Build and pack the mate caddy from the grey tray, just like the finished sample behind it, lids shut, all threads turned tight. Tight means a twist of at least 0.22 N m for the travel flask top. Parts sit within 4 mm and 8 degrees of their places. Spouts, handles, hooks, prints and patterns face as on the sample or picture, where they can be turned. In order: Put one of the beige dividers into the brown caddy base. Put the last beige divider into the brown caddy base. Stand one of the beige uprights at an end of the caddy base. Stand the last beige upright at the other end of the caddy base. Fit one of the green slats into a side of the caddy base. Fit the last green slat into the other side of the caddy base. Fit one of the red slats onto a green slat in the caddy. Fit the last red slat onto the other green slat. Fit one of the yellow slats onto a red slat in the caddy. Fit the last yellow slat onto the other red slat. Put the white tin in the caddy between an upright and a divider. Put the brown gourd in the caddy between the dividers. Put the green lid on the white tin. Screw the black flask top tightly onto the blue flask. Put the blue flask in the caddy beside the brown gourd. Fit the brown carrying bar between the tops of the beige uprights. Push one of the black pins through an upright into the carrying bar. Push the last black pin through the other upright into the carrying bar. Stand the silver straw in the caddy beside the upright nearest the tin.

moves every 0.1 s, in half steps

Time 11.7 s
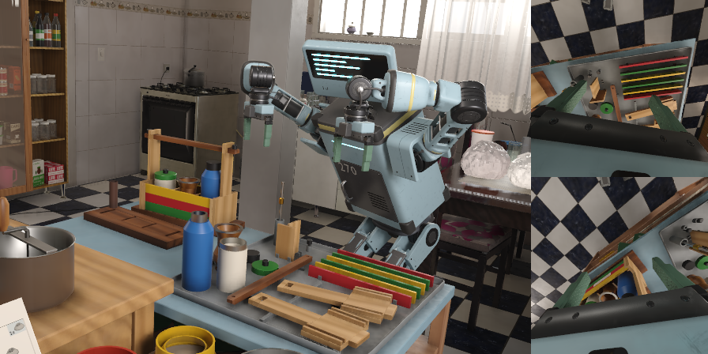C514 R498589721500600500555500417110e496547796 L568586647500600500555500417110e644537648

hold
hold
L502500496500498500500
L509498491498496501500
L512496486498494501500
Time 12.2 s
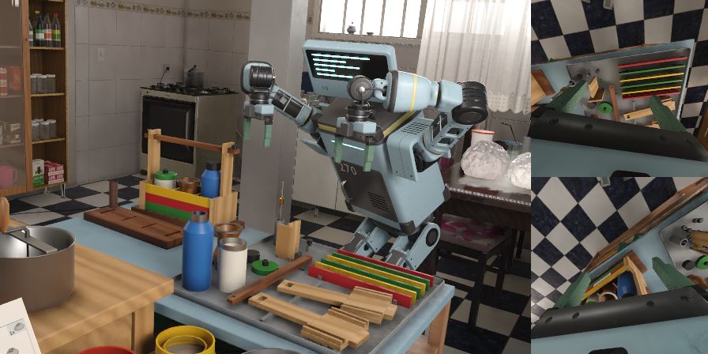C514 R498589721500600500555500417110e496547796 L569586646499600499557500418110e645537648

L519494482498494501500
L523494477497490502500e525500504
L528494473497488502500e532498507
L533492470497486502500e535504505
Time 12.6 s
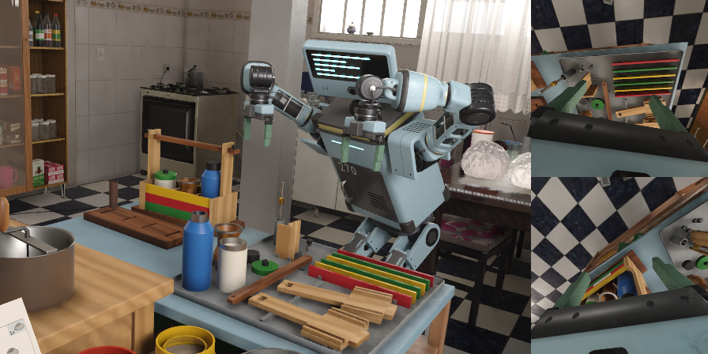C514 R498589721500600500555500417110e496547796 L574585641498600498563500423110e651538648

L539494465495486503500e539510504
L542496463496484505500e542512505
L545498463498482504500e544514503
L550500463498480504500e546518502
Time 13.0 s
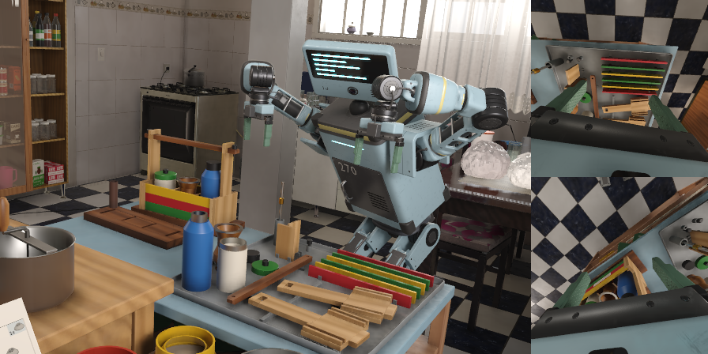C514 R498589721500600500555500417110e496547796 L584584633495600495573500432110e660540649

L552504463498480504500e548524503
L554508465499480506500e548530503
L553512468502482506500e547532504
L550516470502482506500e546536502
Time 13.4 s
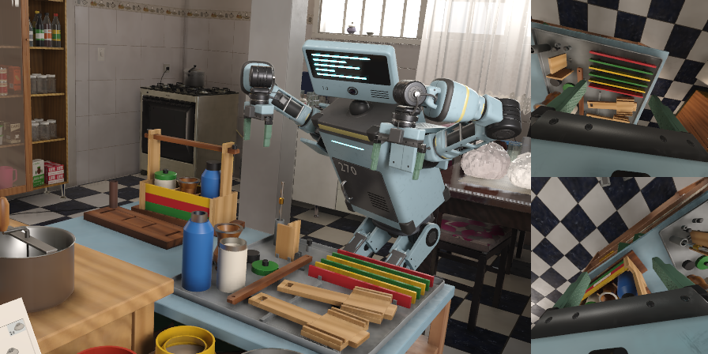C514 R498589721500600500555500417110e496547796 L595586625491599494582504443110e671547650

L546522472503482505500e542542500
L542528476503482505500e538546498
L537532479505484507500e534550496
L530536484506486505500
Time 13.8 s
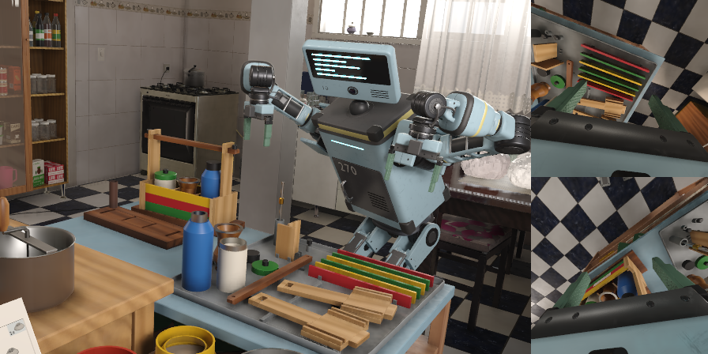C514 R498589721500600500555500417110e496547796 L604592620486599496588510454110e679557649

L522540487506488505500
L513542491505490504500e513554491
L502540496505494504500e506556488
L494540499507496503500e500556486
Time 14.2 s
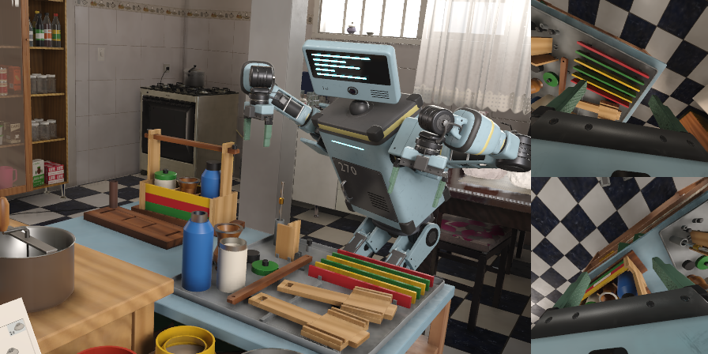C514 R498589721500600500555500417110e496547796 L606600618483599500590515460110e683570647

L487540502505498504500e490556482
L477538506505500504500e485552482
L470532509e475544478
L464530511501502502500e471540479
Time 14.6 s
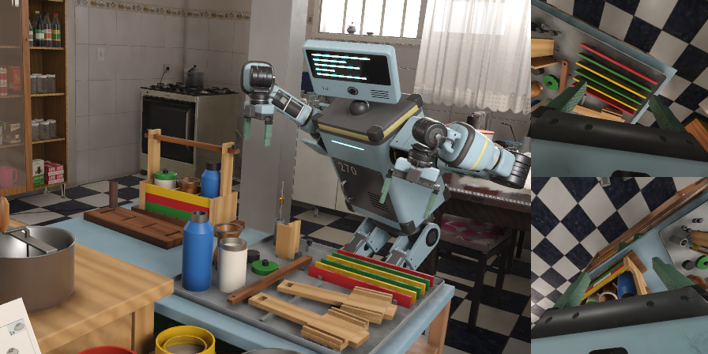C514 R498589721500600500555500417110e496547796 L600609620481598503590519461110e679581643

L458524513500506500500e468540479
Re502496499 L454518515500506500500e461532479
L453512516497506500500e459520477
L449508518494508499500e456520479
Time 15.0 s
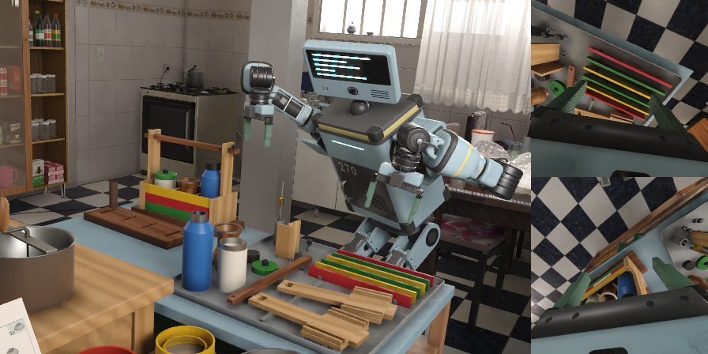C514 R498589721500600500555500417110e496547796 L590613623482598503588518456110e671588639

L449502518492510499500e455512481
L453500516492508499500e459502483
L454496515492508499500e458498485
L459492514490508500500e459496487
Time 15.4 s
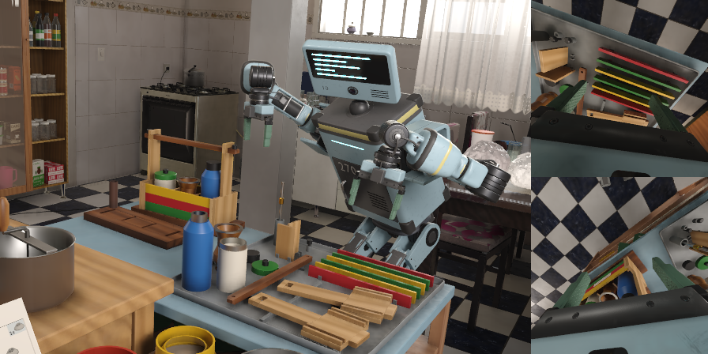C514 R498589721500600500555500417110e496547796 L580612626483599497585513450110e661589635

L462492515489508498500e458492488
L464490515489506498500e459490490
L468486513489506498500e467488491
L471486511489506498500e471484493
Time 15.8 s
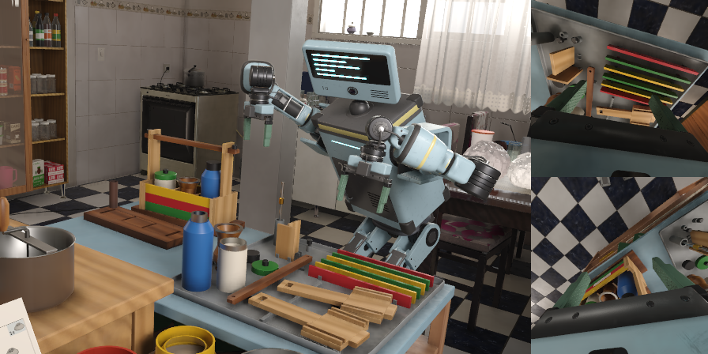C514 R498589721500600500555500417110e496547796 L573610629485598490583507445110e653587633

L475488510489504498500e472482495
L480488509492504499500e480486497
L483490507492504499500e480492497
L485490506492504499500e479490498
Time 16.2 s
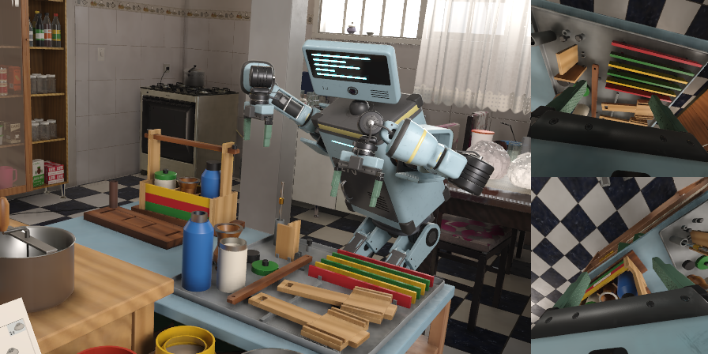C514 R498589721500600500555500417110e496547796 L568608631486597483581502442110e648584632

L488492504494502499500e489492498
L492494503e490490500
L496498501497500500500
L498498501
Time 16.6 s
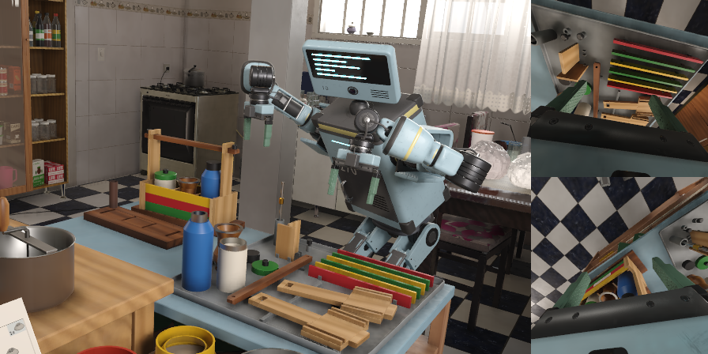C514 R498589721500600500555500417110e496547796 L567607632486597480581500441110e645582631

hold
hold
R500500503
R492502516498502501500
R483502531498504504500
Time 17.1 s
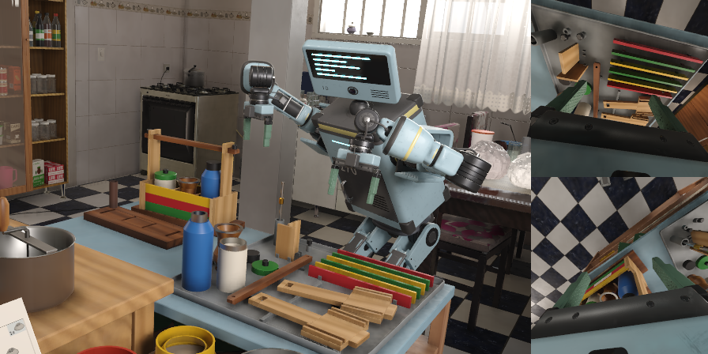C514 R498589722500600500555500416110e496547798 L567607632486597480581500441110e645582631

R469504553498508504500
R459508573496512505500
R452510585496514508500
R451510591496514508500
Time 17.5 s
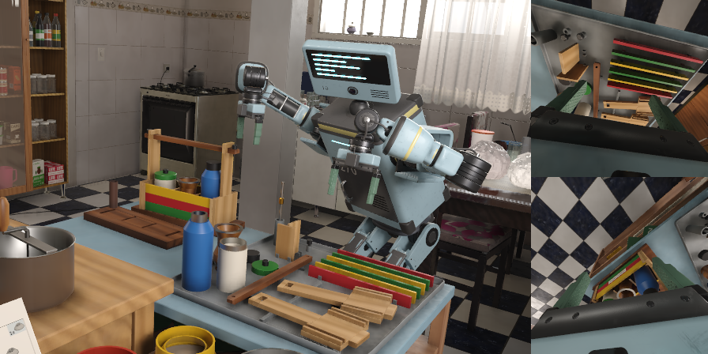C514 R489591737495600497548500412110e492549814 L567607632486597480581500441110e645582631

R451510591496512508500e495514597
R450510589497512510500e501514592
R450510589497514510500e504520590
R450510589496514508500e508526587
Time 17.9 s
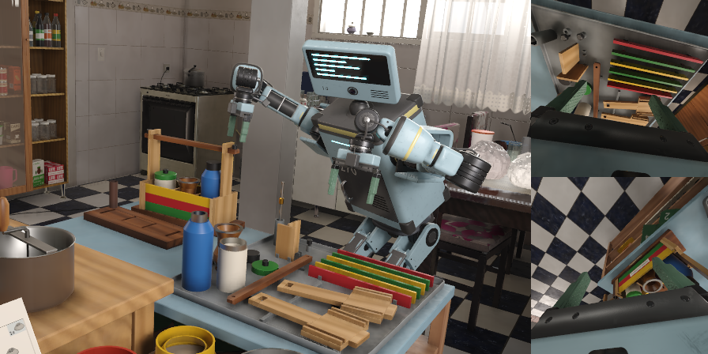C514 R479593757488599495539500408110e491553835 L567607632486597480581500441110e645582631

R450510592499514508500e512528587
R450510589499514508500e511538578
R452510585499514508500e511546571
R454508581499512508500
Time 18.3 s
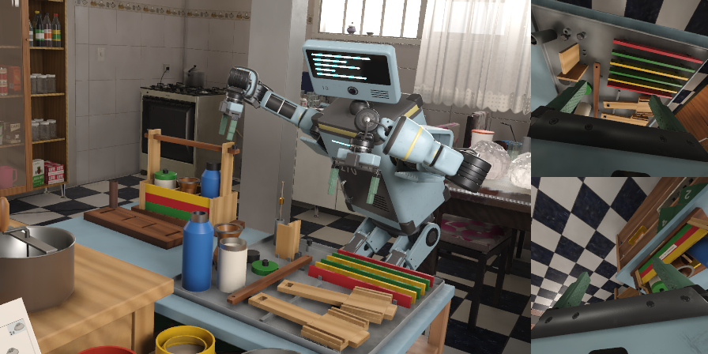C514 R468595777481598494529500404110e494561852 L567606632486597480581500441110e645582632

R466506563497508507500
R478502542499506506500
R488500521
L499500498
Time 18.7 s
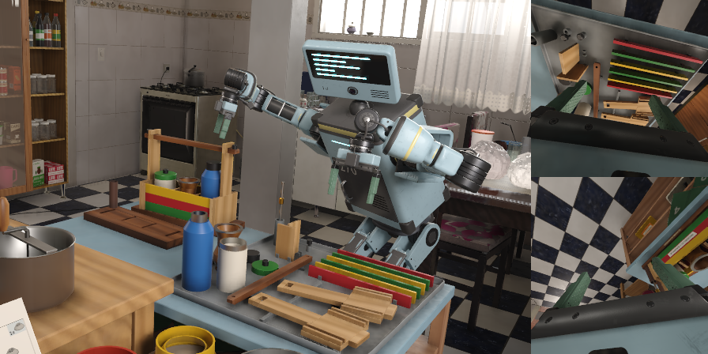C514 R463596787477597494524500403110e496566860 L567606632486597480581500441110e645582631

hold
hold
hold
R502490499e495506496 L500490500e497504500
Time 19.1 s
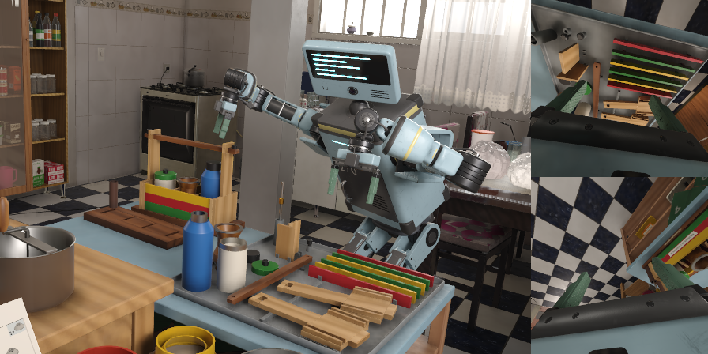C514 R463596787477597495524500403110e496566860 L567606632486597480581500441110e645582631

R502474499e489510491 L500474500e490502500
R500460500e486506488 L500458500e486498500
R500452500498500501500e488494486 L500450500498500501500e484490502
R500450500e492484489 L500450500e487482502
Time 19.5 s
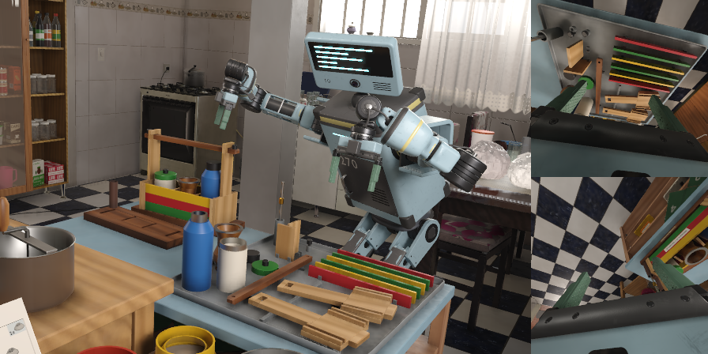C514 R463586787476597494524500403110e494566857 L567596632485597480581500441110e642581632

R500456500e495480489 L501456502e491478504
R500458500e496476491 L501460502e493474505
R500456500e499472491 L500458500e493472505
R500460500e499474491 L499460498e493474505
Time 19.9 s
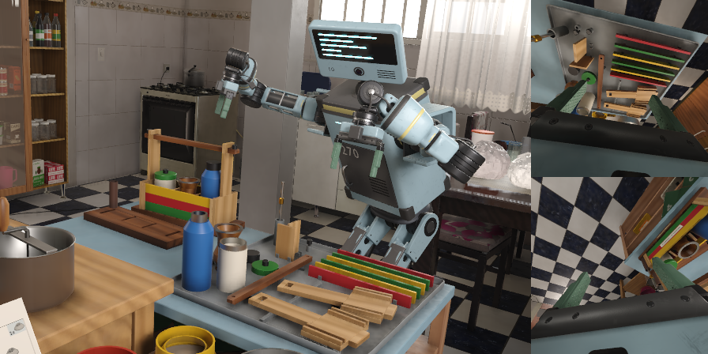C514 R463576787476597494524500403110e493561855 L567587632485597480581500441110e640576632

R502466499e498480490 L500464500e495476506
R499474498e500482493 L500474500e503470508
R497490500502500499500e500492493 L499490498502500499500e506476505
R499504498e498506494 L499504498
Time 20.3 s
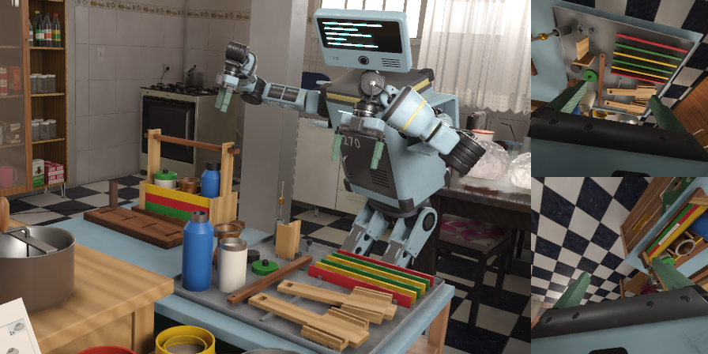C514 R463572787477597495524500403110e493557853 L567582632485597480581500441110e640570634

hold
hold
hold
L500498503500500500460
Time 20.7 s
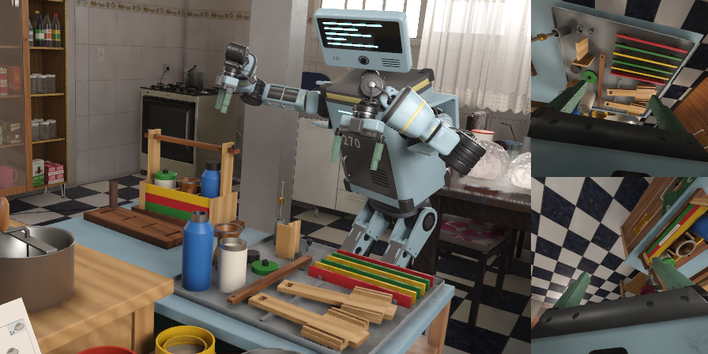C514 R463573787477597495524500403110e493558853 L567583632486597480581500441110e640570634

L487506506502500499460e490496500
L472516512503500498460e480490499
L455530519505502497460e468484500
L441544527508502494460e461478500
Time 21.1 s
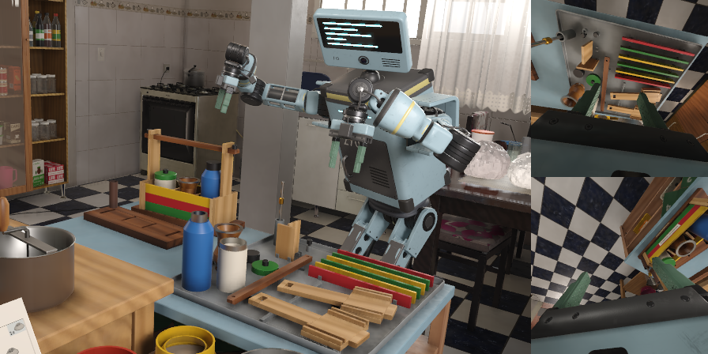C514 R463572787477597495524501403110e493558853 L559588635488598484580500440059e636568634

L434554532508500494464e451480503
L433558533508500494500e441498507
L431560531510502493500e435516512
L433566530510502493500e433526516
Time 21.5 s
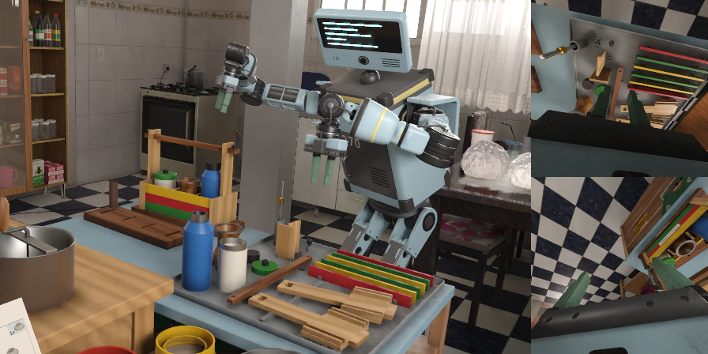C514 R463572787477597495524501403110e493558853 L545601642494599491580500440030e623567635

L436568530509500496500e439530518
L442570529509500496500e442530521
L453572523508502494500e453532521
L465574517508502494500e464530518
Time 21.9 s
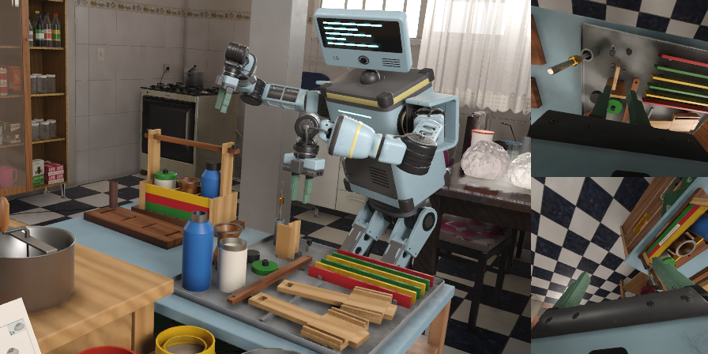C514 R463573787477597495524501403110e493558853 L533617647498600498580500439030e611574640

L482562510507500495500
L493542505503500498500
L500524503
L500506500
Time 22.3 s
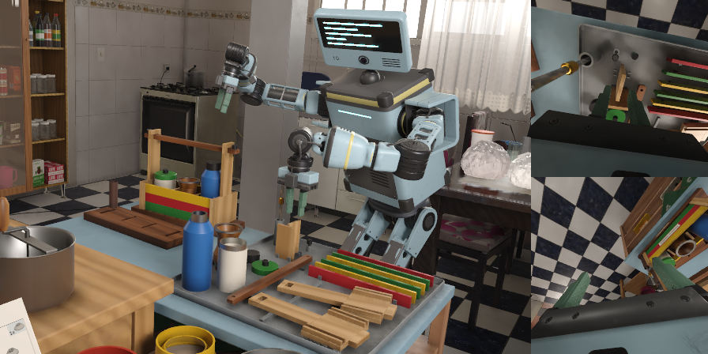C514 R463572787477597495524500403110e493558853 L531625648500600500580500439030e608578642

hold
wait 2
L500508497
L500520497
L502534496
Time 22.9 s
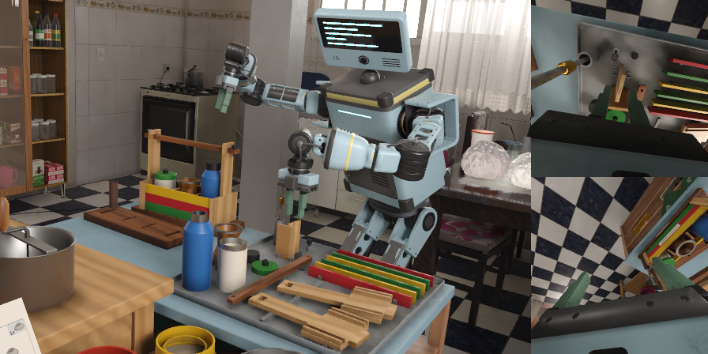C514 R463572787477597495524500403110e493558853 L531626648500600500580500439030e608579642

L499540496
L500542497501500502500
L500538500
L500528500
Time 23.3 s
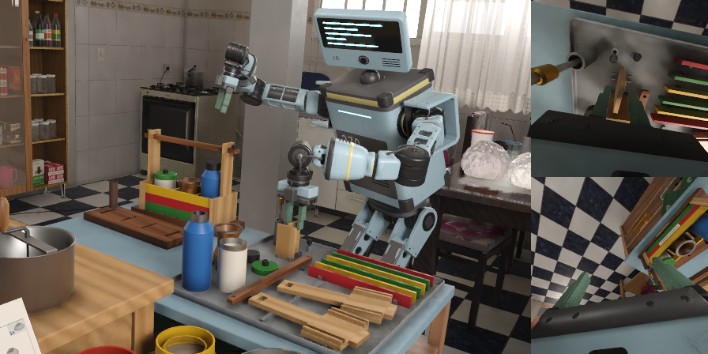C514 R463572787477597495524500403110e493558853 L531636647499600501580501439030e609583642

L500520500
L500512500
hold
hold
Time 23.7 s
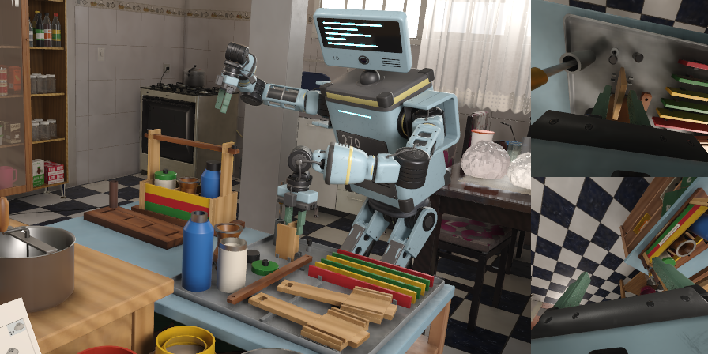C514 R463572787477597495524500403110e493558853 L531639647499600501580501439030e609585643

hold
L500500500500500500470
hold
hold
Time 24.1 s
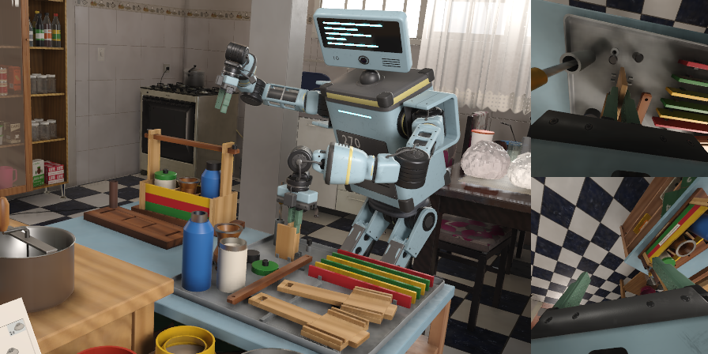C514 R463572787477597495524500403110e493558853 L531639647499600501580501439008e609585643

hold
hold
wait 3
L500486500
L500472500
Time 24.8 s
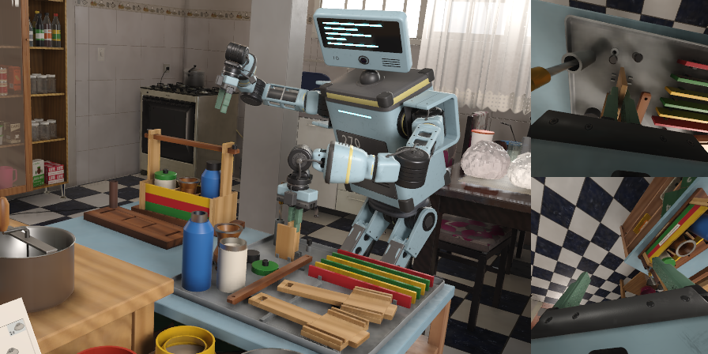C514 R463572787477597495524500403110e493558853 L531637647499600501580501439007e609584643

L503454500
L506440501e503470490
L510422503e505462489
L512410506e503460490
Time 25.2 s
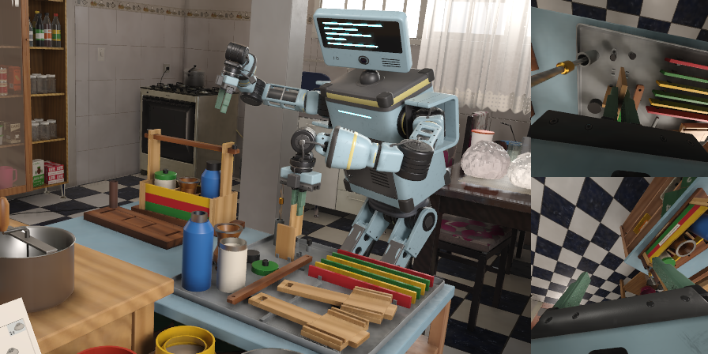C514 R463572787477597495524500403110e493558853 L533625648499600500580501439007e610578641

L509404506e498458494
L504404502e490456497
L494406499e486446500
L489416495e482440503
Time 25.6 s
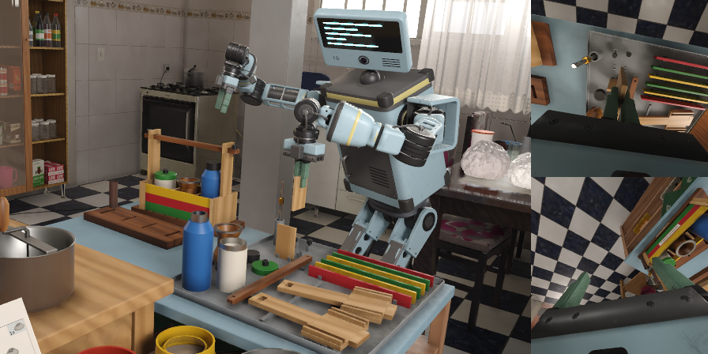C514 R463572787477597495524500403110e493558853 L533601648499600501579501439007e608568640

L487434495e482444505
L489458495e489456505
L492476496
hold
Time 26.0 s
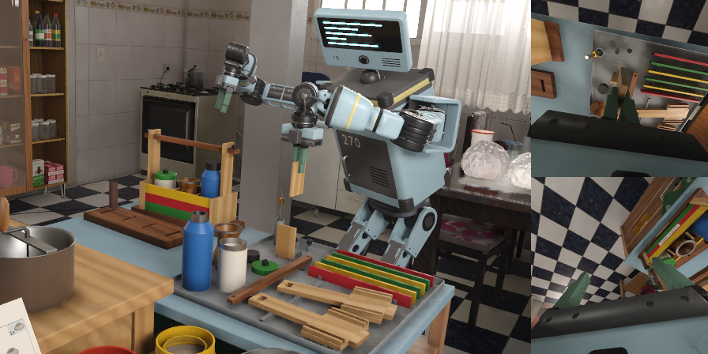C514 R463572787477597495524500403110e493558853 L531593648499600501580501439007e606559641

hold
hold
hold
B504497499
B512492497
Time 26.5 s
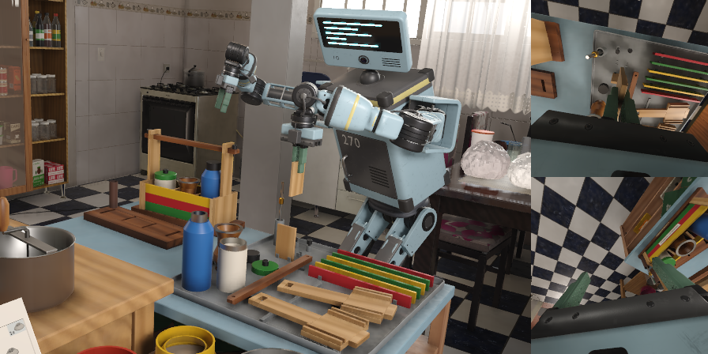C514 R462572787476597495524501403110e492558853 L530593648499600501579501439007e605559641

B521486495
L493504500 B530480493
B537475491
R496502501 B542471489
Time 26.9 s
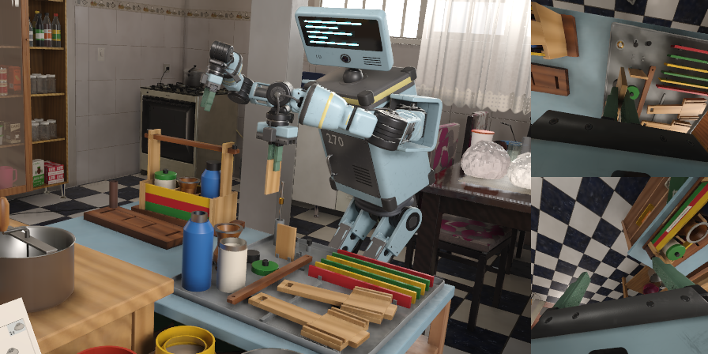C514 R448572790476597495522501402110e479558856 L514593649499600501578501438007e588559641

B546468488
B550465488
B552464487
B552464487
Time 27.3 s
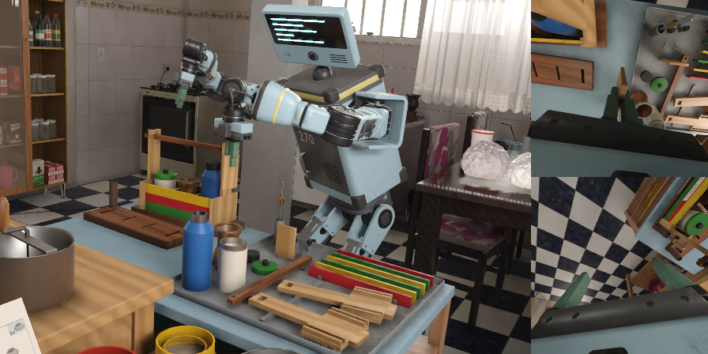C514 R422572797476597496518500402110e456558862 L482593654499600501576501435007e557559643

B551465487
B548467488
B544470489
B539473490
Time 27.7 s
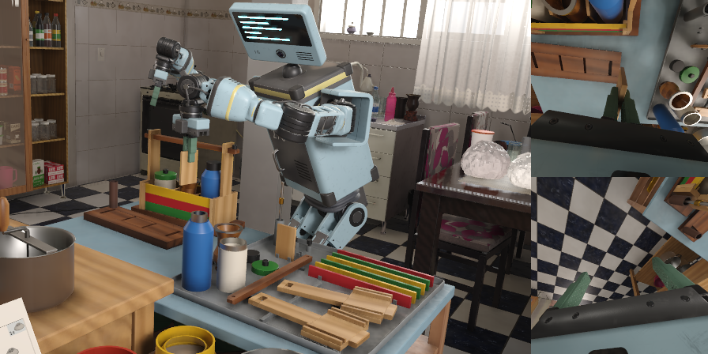C514 R394573806477597497514500401110e433558868 L449594660499600501573501432007e526559646

B533477492
B525483494
B517489496
B509494497
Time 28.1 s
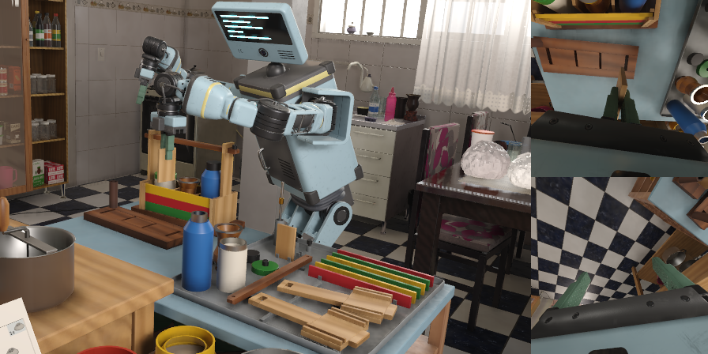C514 R382573810477597497512500401110e421558872 L434594663500600501572501430007e509559648

hold
hold
hold
hold
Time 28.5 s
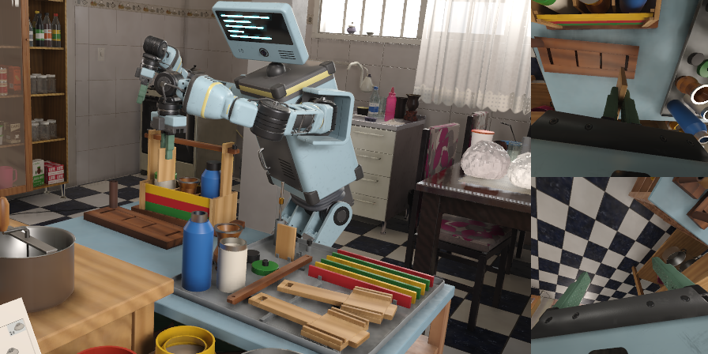C514 R383572810476597497512500401110e421558872 L435593663499600501572501430007e508559648

hold
L491514509501498502500
L485530518501496504500
L476552529500494507500
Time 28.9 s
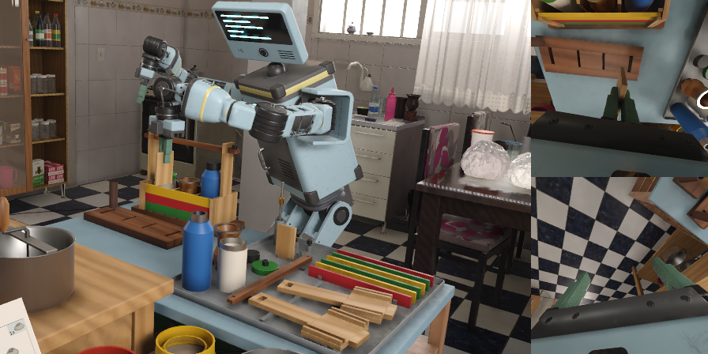C514 R383572810476597498512500401110e421558872 L433597665498600501573502431007e507561649

L470570538500492510500
L467584540501490512500
L468588537500490514500
L473590531499490513500e496542508
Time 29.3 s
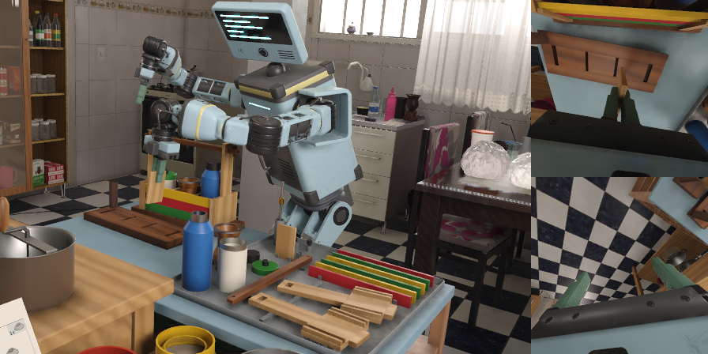C514 R383572810476597498512500401110e421558872 L425616674488599500577509437007e505570650

L480586524501492512500e499538506
L488570514500494510500
L495550506500496507500
L498524501
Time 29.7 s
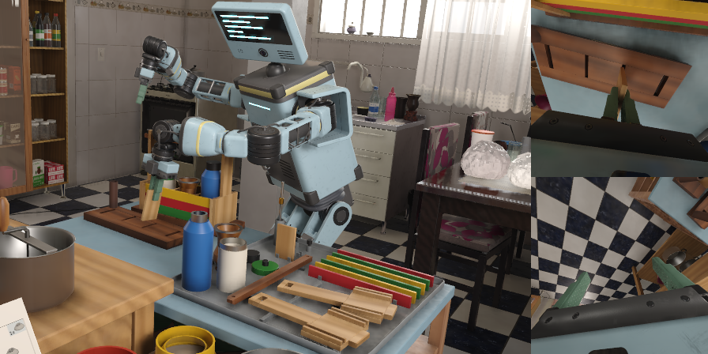C514 R383572810476597498512500401110e420558872 L423630677482598500579514441007e505578651

L500506500500498500500
L500500500
hold
hold
L499508498
